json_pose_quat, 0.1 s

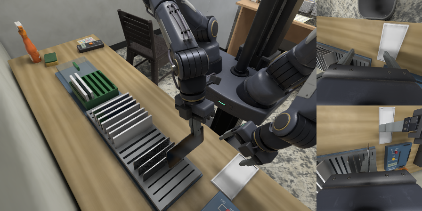R 463 134 971, 0 28 -96, 1 96 28, 3. L 385 241 914, 0 -39 -92, 1 92 -39, 89. Base. Camera 777 316 1449, -45 -52 -73, -77 64 2
{"right": {"position": [0.463, 0.134, 0.971], "rotation": [0.002, 0.003, 0.990, 0.142], "gripper": 0.003}, "left": {"position": [0.385, 0.241, 0.914], "rotation": [0.002, 0.003, 0.980, -0.199], "gripper": 0.089}, "base": [0.000, 0.000, 0.000]}

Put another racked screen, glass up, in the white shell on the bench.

{"right": {"position": [0.421, 0.133, 0.967], "rotation": [0.000, 0.003, 0.973, 0.229], "gripper": 0.000}, "left": {"position": [0.387, 0.224, 0.943], "rotation": [0.000, 0.002, 0.961, -0.277]}}
